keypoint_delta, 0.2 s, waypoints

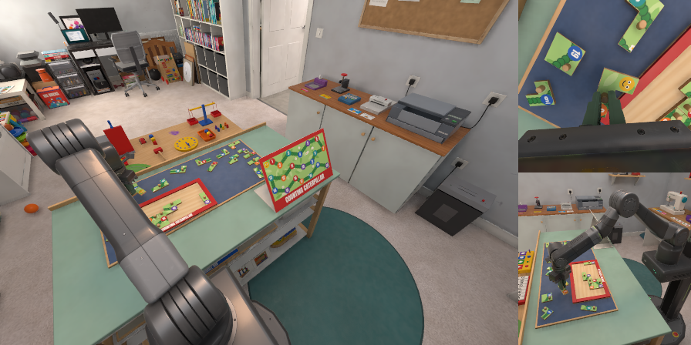R -592 699 608, 0 100 0, 99 0 -17, 11. Base. Head -38 44. Camera 1538, 0 69 72, 100 0 0

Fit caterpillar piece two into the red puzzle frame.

R509497486510499490489499509 B500500500 E501500
